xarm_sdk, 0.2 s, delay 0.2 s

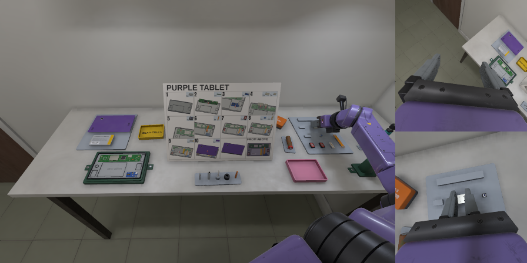R 428 -793 29, 58 -28 -76, -42 -91 0, 20. L 460 410 353, 62 16 -77, 24 -97 0, 94. Base. Head -26 46. Camera 123 -35 601, 63 -30 -72, -43 -90 0
right.set_servo_cartesian([428.4, -792.7, 28.9, 179.7, -40.1, -24.8])
right.set_gripper_position(185)
left.set_servo_cartesian([460.3, 409.9, 352.7, -179.8, -39.8, 14.0])
left.set_gripper_position(850)
base.move(0.0, 0.0, 0.0)
head.move(-25.7, 45.8)

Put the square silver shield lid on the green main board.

right.set_servo_cartesian([427.0, -786.6, 59.7, 179.6, -40.1, -24.2])
right.set_gripper_position(154)
left.set_servo_cartesian([460.3, 410.1, 352.7, -179.8, -39.8, 14.0])
